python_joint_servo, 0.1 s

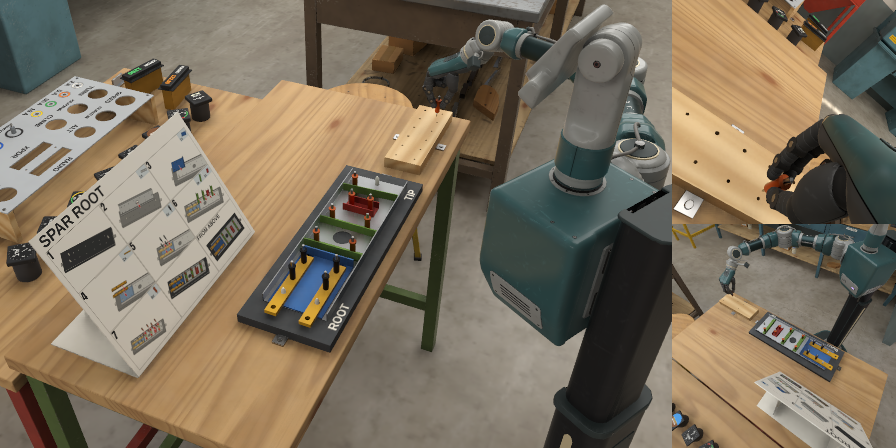R joints 87 52 -91 58 110 -51 -32, 698 -337 91, 4 3 -100, 86 51 5, 5, tips 15 35 125, 24 54 125, 7 56 126, -10 40 65, -21 39 58. Torso joints 695. Base. Camera -437 768 1013, 63 -44 -64, -58 -82 0
arm.servo_j([1.518, 0.909, -1.580, 1.018, 1.925, -0.893, -0.563])
arm.gripper.move(0.005)
arm.move_thumb(0.015, 0.035, 0.125)
arm.move_index(0.024, 0.054, 0.125)
arm.move_middle(0.007, 0.056, 0.126)
arm.move_ring(-0.010, 0.040, 0.065)
arm.move_little(-0.021, 0.039, 0.058)
torso.move(0.695)
base.move(0.000, 0.000, 0.000)

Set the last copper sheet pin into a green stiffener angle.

arm.servo_j([1.596, 0.963, -1.655, 1.227, 1.846, -0.856, -0.371])
arm.gripper.move(0.000)
arm.move_thumb(0.016, 0.041, 0.123)
arm.move_index(0.023, 0.052, 0.125)
arm.move_middle(0.007, 0.051, 0.124)
arm.move_ring(-0.010, 0.040, 0.062)
arm.move_little(-0.020, 0.039, 0.056)
torso.move(0.692)
